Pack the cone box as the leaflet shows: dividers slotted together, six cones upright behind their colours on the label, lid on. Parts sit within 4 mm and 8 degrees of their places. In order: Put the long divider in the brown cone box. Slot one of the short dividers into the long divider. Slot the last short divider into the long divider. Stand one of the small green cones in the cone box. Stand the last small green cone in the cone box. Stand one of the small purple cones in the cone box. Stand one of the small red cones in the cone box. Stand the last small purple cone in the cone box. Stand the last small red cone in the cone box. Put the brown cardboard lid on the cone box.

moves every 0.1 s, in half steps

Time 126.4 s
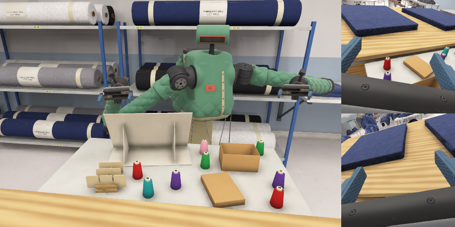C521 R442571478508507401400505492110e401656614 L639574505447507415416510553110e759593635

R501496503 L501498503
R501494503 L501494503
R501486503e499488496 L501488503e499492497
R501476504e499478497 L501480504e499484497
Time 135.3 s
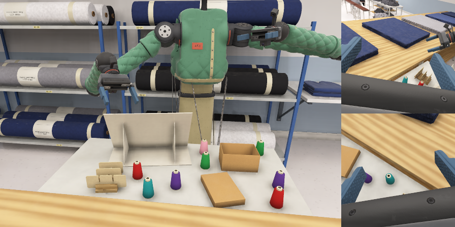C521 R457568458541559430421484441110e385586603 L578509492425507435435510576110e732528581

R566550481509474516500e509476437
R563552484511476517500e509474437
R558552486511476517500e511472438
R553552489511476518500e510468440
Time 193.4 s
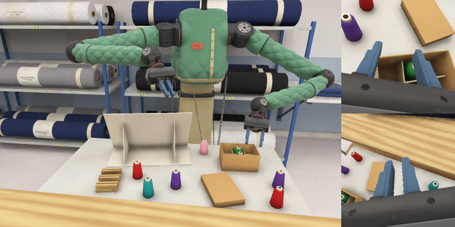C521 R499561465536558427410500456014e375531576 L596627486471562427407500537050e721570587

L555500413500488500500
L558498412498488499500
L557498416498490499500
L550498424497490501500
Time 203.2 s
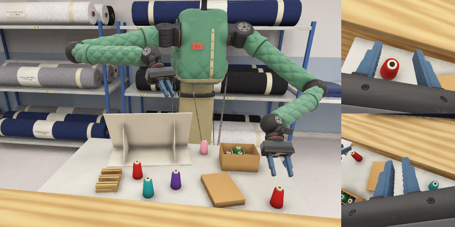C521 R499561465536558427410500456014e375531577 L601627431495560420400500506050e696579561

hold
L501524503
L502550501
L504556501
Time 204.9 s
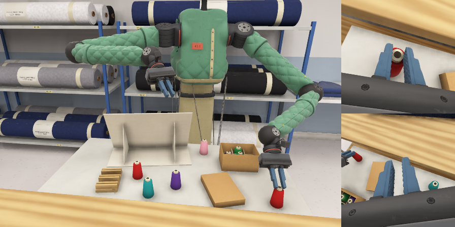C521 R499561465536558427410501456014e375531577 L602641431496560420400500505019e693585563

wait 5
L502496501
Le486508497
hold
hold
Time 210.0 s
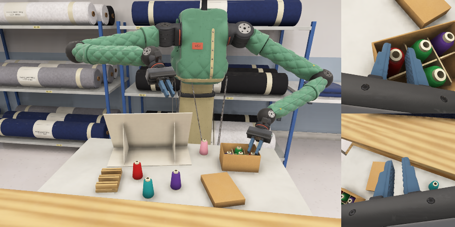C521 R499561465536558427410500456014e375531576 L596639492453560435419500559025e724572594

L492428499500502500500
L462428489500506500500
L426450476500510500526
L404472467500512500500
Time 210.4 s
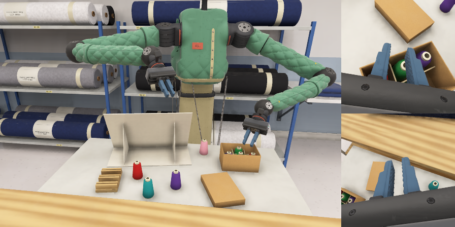C521 R499561465536558427410500456014e375531576 L585626489449559437422500563025e722568586

L399490463500512500500
L396498464500514500500
L395498466500514500500e424522414
L399496467500514500500e422520420
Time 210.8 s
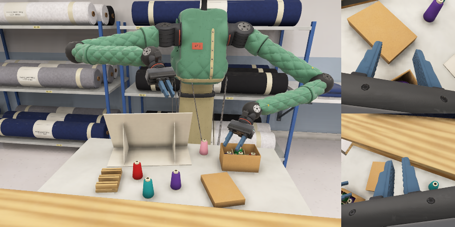C521 R499561464536558427410501456014e375531576 L563626480444559443429500570051e708572569

L397498468500514500500e419512417
L396498464500514500500e415504415
L396498464499514502500
L398498465499514502500
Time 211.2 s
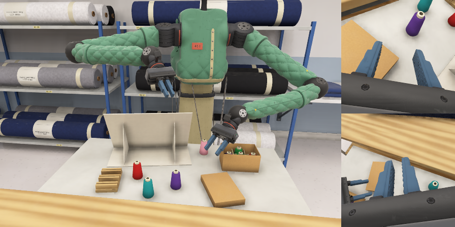C521 R499561465536558427410501456014e375531576 L540627472437559449437500577051e691574553

L400496465500514500500
L399496467500514500500
L399496467500514500500e403482430
L404498467500512500500
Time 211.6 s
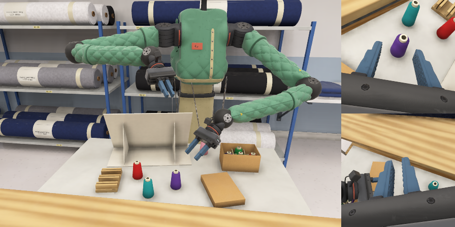C521 R499561465536558427410501456014e375531576 L518627464433559456445500584051e672571538

L411498469500512500500e407458434
L428496477500510500500e419440436
L453494484500506500500e438452453
L477496494500504500500
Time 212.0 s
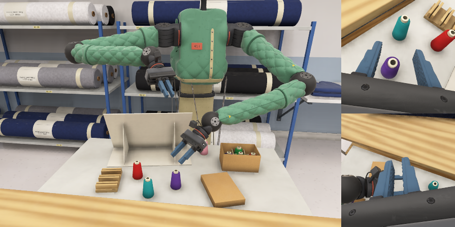C521 R499561465537558427410501456014e375531576 L504627459430559460450500587051e658563527

hold
hold
hold
L501498503
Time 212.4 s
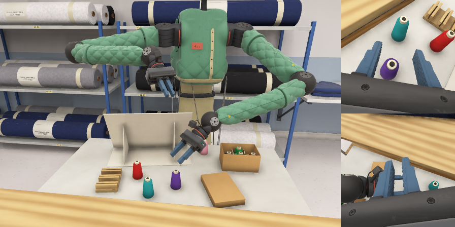C521 R499561465536558427410500456014e375531576 L504627459430559461451500587051e656562526

hold
hold
L501498504
L501498504
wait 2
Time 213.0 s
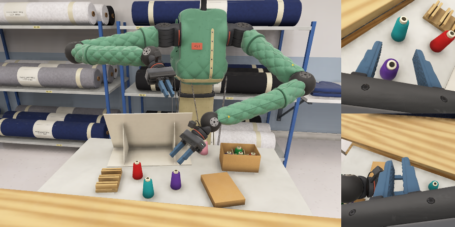C521 R499561465536558427410501456014e375531576 L503627459430559461451500587051e656562526

hold
L501524503
L501550503
L503556503e473516497
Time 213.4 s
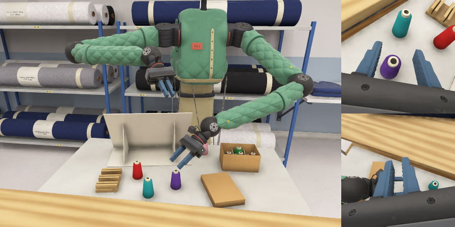C521 R499561465536558427410501456014e375531576 L503634459430560461451500587051e655565527

L504542501e475498491
L503530503e478494490
L503520503e479500493
Le483500494
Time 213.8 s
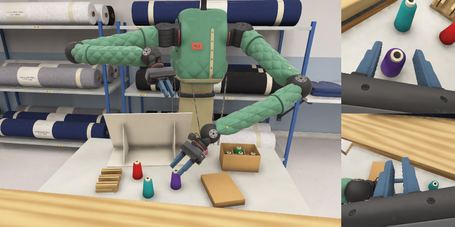C521 R499561465536558427410501456014e375531576 L504641459430559461451500587051e653566527

L501500503
hold
L501498504500500500460
L501496504500500500460
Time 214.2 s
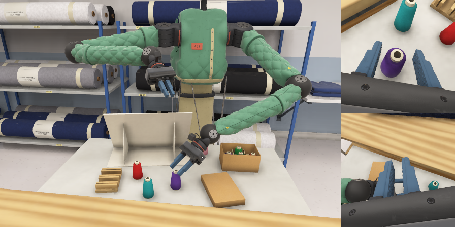C521 R499561465536558427410501456014e375531576 L504641459430559461451500587051e653566527

L501496503500500500460
L501496503500500500460
L503498503500500500473
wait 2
L501498504
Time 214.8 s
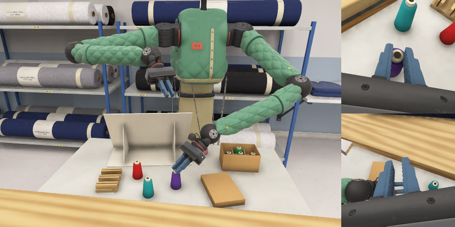C521 R499561465536558427410501456014e375531576 L504641459430559461451500587018e653566527

hold
hold
L501462503
L501424503
L504400506
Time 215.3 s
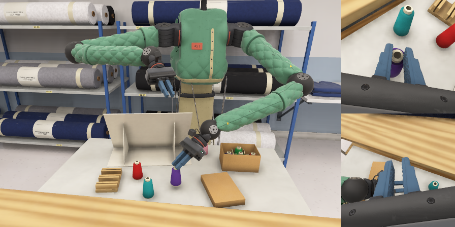C521 R499561465536558427410501456014e375531576 L504633458430559461451500587018e654562525

L511396512500498500500
L529402525500490500500e535476504
L549420540500484500500
L568456555499478502500
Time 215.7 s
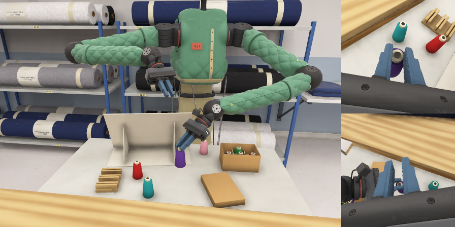C521 R499561465537558427410501456014e375531576 L509614463433560456445500584018e664556527

L580480562499474502500
L587498566499472502500
L589502567500472500500
L586504568500472500500
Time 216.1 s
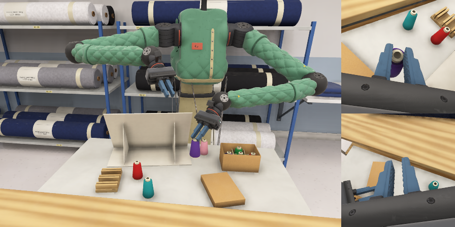C521 R499561465536558427410500456014e375531576 L527612476443559444430500571018e680567540

L585504566500472500500e554546565
L587506566500472500500
L588506569500470500500
L588504569498470499500
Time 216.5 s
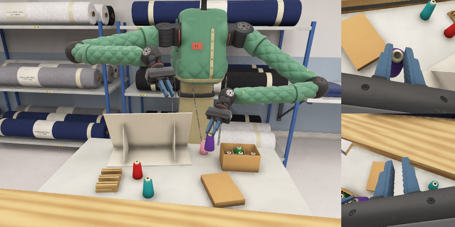C521 R499561465536558427410501456014e375531576 L546613490456559433416500555018e693575555

L588504569500472500500
L588504564500472500500
L579504559500474500500
L563504549500480500500
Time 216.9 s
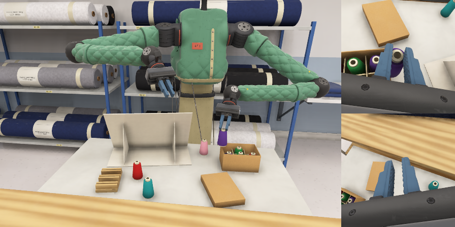C521 R499561465536558427410500456014e375531576 L564613504470559425407499537018e704578569

L544504537500486500500
L525502519501492498500
hold
L501500503
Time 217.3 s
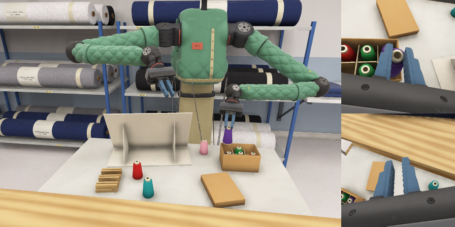C521 R499561465536558427410501456014e375531576 L570614509475559424405500531018e707578573

L501500503
hold
hold
L503496503
hold
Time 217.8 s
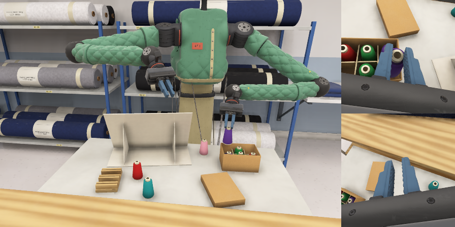C521 R499561465536558427410500456014e375531576 L570614509475560424405500531018e707578573

hold
hold
L504514499
L507530498
L506538500
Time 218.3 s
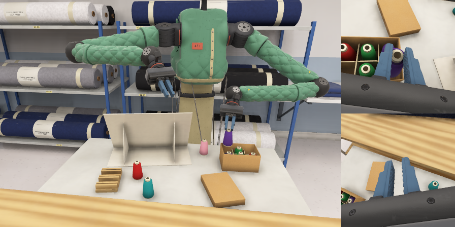C521 R499561465536558427410501456014e375531576 L570617508475560424405500531018e707579574

L503540503
L501542503
L501544503
L501550503
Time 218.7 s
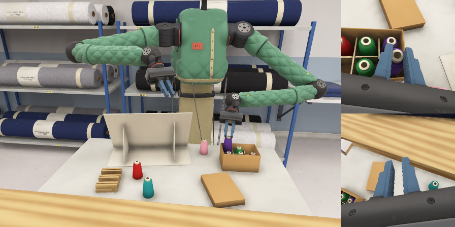C521 R499561465536558427410501456014e375531576 L570627508475559424405500531018e706583577

L501558503
L501550503
L501534503
L503522503
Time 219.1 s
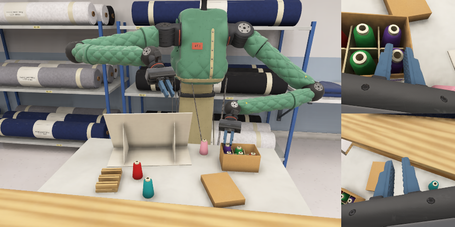C521 R499561465536558427410501456014e375531576 L570638508475560424405500531018e705587579

L503514503500500500515
L501506503500500500507
hold
hold
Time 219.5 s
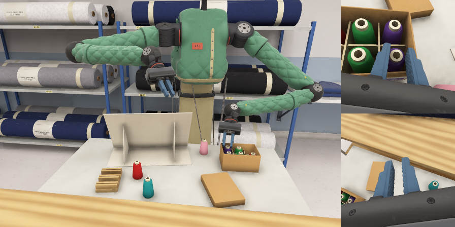C521 R499561465536558427410501456014e375531576 L570640508475560424405500531025e705588580

hold
hold
L502462501
L498430495499502502500
L478428473499510502500
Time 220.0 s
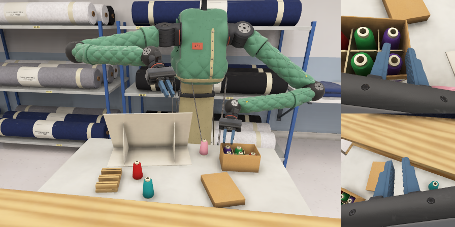C521 R499561465536558427410500456014e375531576 L570632507475559424405500531025e706585578

L454450448500518500525
L440470428500524500500
L436490423500526500500
L433498419500528500500
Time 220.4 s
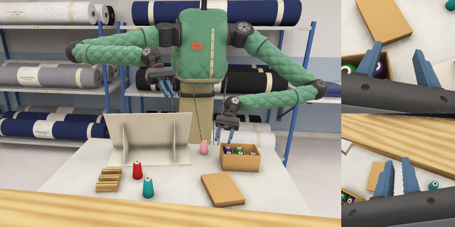C521 R499561465536558427410501456014e375531576 L558626493463559429411500546050e699580565

L432498421500528500500
L431496423499528502500
L429496429499530502500
L422496433500532500500
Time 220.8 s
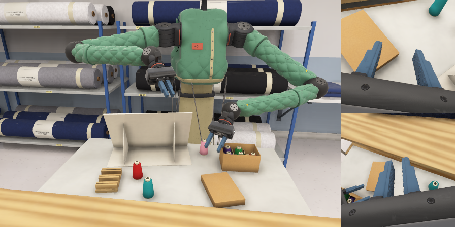C521 R499561465536558427410500456014e375531576 L543626476449559438423500563050e689573551

L417498441500530500500
L410498454500532500500
L402496464500534500500
L400496478500532500500
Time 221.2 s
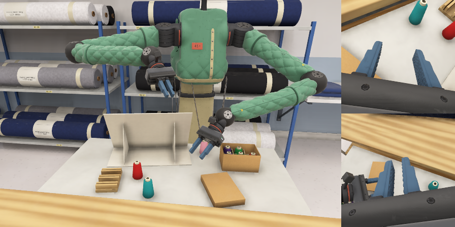C521 R499561465536558427410501456014e375531576 L523627465436559452440500580050e673561534

L395496491499532502500
L394496506499532502500
L397498517500530500500
L396496525500530500500e369408438
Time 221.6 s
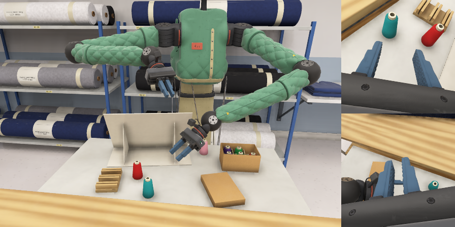C521 R499561465536558427410501456014e375531576 L500627465426558468460500592050e652546519

L400496533500528500500e360398445
L396496538500528500500e336380449
L398498537501528498500
L405498535501526498500
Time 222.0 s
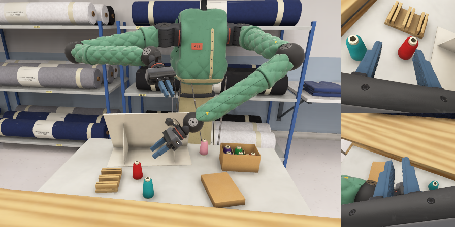C521 R499561465536558427410500456014e375531576 L477627471420558484480499598050e623525510

L412496533500524500500e320400495
L433498530500520500500e356440507
L454498522500514500500e388458512
L479496512e429480509
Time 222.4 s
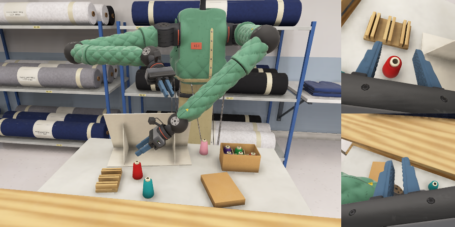C521 R499561465537557427410501456014e375531576 L462627476419558496494500600050e597510510

Le451494506
L502498505500500500500e469502504
Le469500504
hold
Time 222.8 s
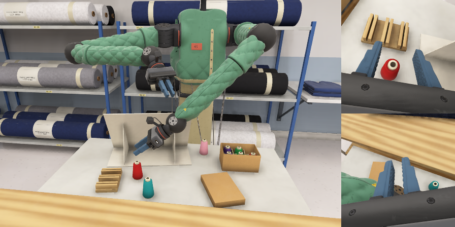C521 R499561465536558427410500456014e375532576 L461627477419558496495500600050e595509510

hold
hold
hold
L503526503
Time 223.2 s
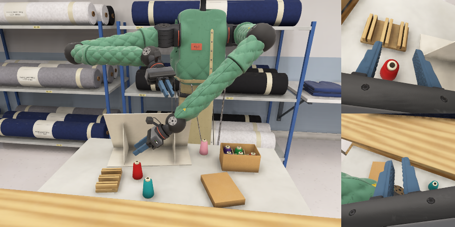C521 R499561465536557427410501456014e375532576 L460627477419558496495500600050e595509510

L503552503e475558504
L502558505e477564505
L501544503e475550506
L501532504e475538506
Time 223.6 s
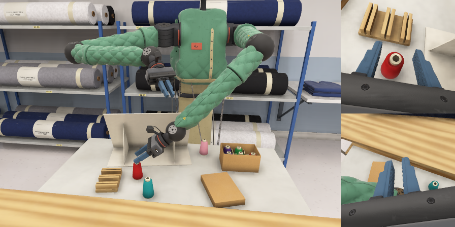C521 R499562465536558427410501456014e375532576 L460638477419558497495499600050e595520510

L501516503e475520506
L504510506e471512505
Le471502505
L503498503
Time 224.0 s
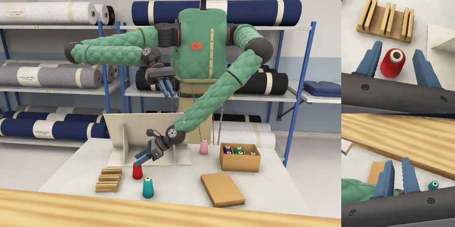C521 R499561465536558427410501456014e375531576 L460641477419558496495500600050e594523510

L503498503500500500460
L503498503500500500460
L503498503500500500460
hold
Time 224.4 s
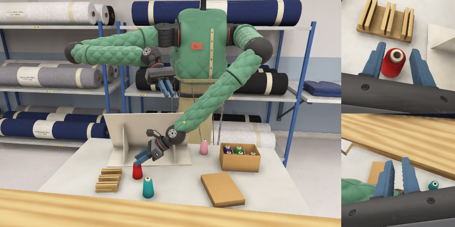C521 R499561465536558427410501456014e375531576 L460641477419558496495499600029e594522511

L503496503500500500471
hold
hold
hold
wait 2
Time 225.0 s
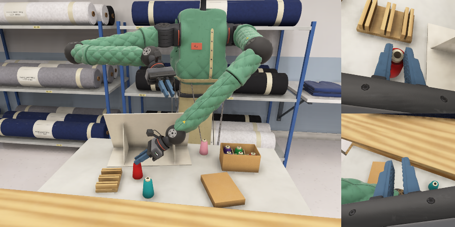C521 R499561465536558427410501456014e375531576 L460641477419559497495499600019e594522511

L501462503
L503424503
L508398503
L513398506500498500500
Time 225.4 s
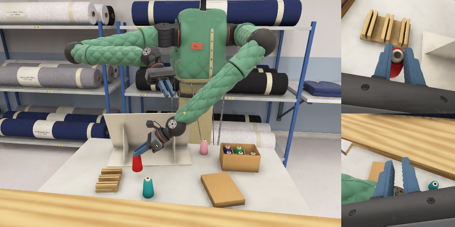C521 R499561465537558427410501456014e375531576 L461628477419559496495500600019e597512510

L537404502500492500500
L566424500500486500500
L590454497499480502500
L600482499501478503500
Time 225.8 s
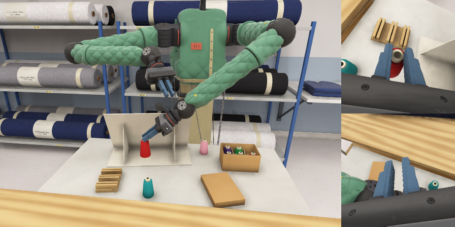C521 R499561465537557427410501456014e375531576 L473612476420559488485500599019e619507509

L606498499502476501500e635590515
L610500500500474500500
L609500502500476500500
L607500503499476502500
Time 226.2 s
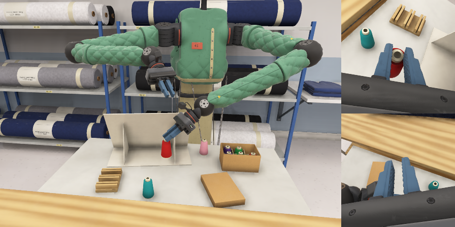C521 R499561465536558427410500456014e375531576 L496612475424559474467500595019e651527515

L608500506499474502500
L611502509500474500500e602570554
L611500511500474500500
L614502514500474500500
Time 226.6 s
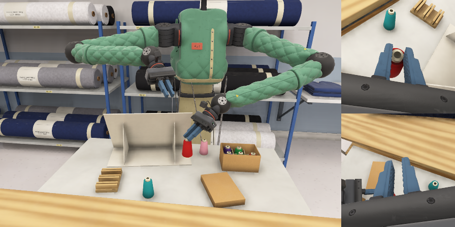C521 R499561465537558427410501456014e375531576 L519612476430559460450500587019e675542528

L612500520499474502500
L610502525500474500500
L608500531500474500500
L605500534500474500500
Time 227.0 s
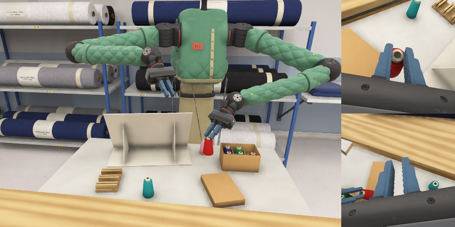C521 R499561465536558427410500456014e375531576 L543613481439559447434500575019e695549543

L603500538500474500500
L604500542500474500500
L601502546497474501500
L600502547497474501500
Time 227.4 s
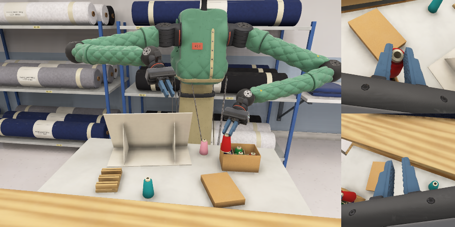C521 R499561465537558427410501456014e375531576 L565613490451559436421500561019e710553560

L599500549500476500500
L599500549500476500500
L596500548500476500500
L592502547500476500500
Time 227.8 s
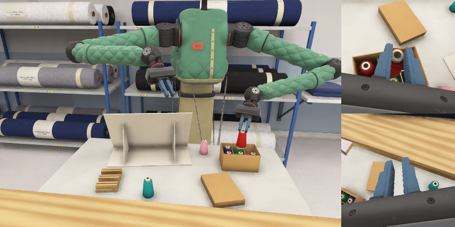C521 R499561465536558427410500456014e375531576 L586614500463559428411500546019e723553578

L575500539500480500500
L552500527500486500500
L526498516
hold
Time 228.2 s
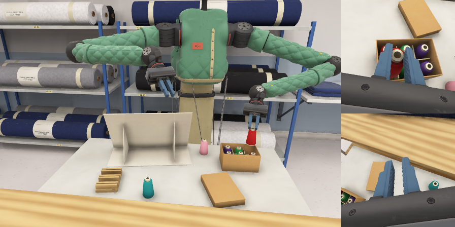C521 R499561465536558427410500456014e375531576 L598614506471559424407500536019e730551588

L499498502
hold
hold
hold
